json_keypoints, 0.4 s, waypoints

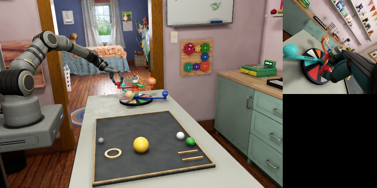R 462 399 110, 18 -8 -98, 92 -35 20, 18, tips 14 24 104, 19 55 105, 4 54 105. Base. Camera 406 -877 421, 14 95 -29, 99 -16 -5
{"arm": {"points": [440.1, 408.8, 227.3, 445.0, 405.3, 106.0, 479.3, 392.2, 113.5], "thumb": [14.4, 24.2, 104.2], "index": [19.0, 54.7, 105.1], "middle": [4.4, 54.1, 105.1]}, "base": [0.0, 0.0, 0.000]}

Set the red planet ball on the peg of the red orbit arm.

{"arm": {"points": [441.1, 408.6, 230.7, 451.3, 402.7, 110.7, 472.2, 394.8, 115.1], "thumb": [18.4, 52.2, 92.2], "index": [17.0, 36.5, 97.9], "middle": [4.4, 43.6, 100.9]}, "base": [0.0, 0.2, 0.000]}
